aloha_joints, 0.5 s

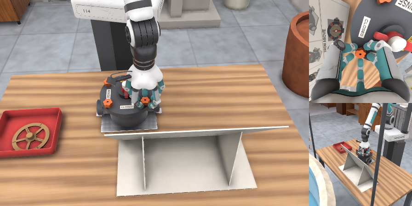R joints -30 27 118 0 35 -129, 458 230 128, 0 0 -100, -93 37 0, 37, tips 0 -26 146, 25 -8 147, 16 21 147, -16 21 147, -26 -8 146. Torso joints 726. Camera 969 345 724, -64 -11 -76, -17 99 1
[-0.521, 0.468, 2.067, 0.006, 0.602, -2.246, 0.23, 0.000, -0.026, 0.146, 0.025, -0.008, 0.147, 0.016, 0.021, 0.147, -0.016, 0.021, 0.147, -0.026, -0.008, 0.146, 0.726]

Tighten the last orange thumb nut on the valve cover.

[-0.520, 0.478, 2.061, 0.004, 0.603, -2.775, 0.07, 0.000, -0.018, 0.147, 0.016, -0.005, 0.147, 0.011, 0.015, 0.147, -0.011, 0.016, 0.147, -0.018, -0.006, 0.146, 0.726]
